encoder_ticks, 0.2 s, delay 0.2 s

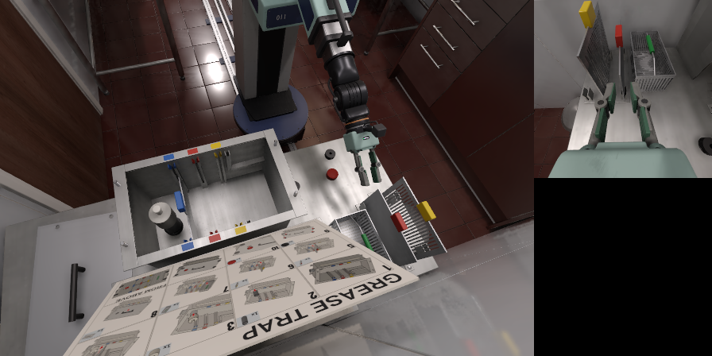R joints 2 74 28 22 9 -10 -10, 744 -18 115, 90 0 -44, 0 -100 0, 24. Torso joints 590. Camera 931 -418 767, -38 19 -91, 32 95 6
2071,2890,28,22,2151,1932,1939,24,590

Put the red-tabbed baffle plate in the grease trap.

2069,2880,47,40,2149,1941,1941,24,590
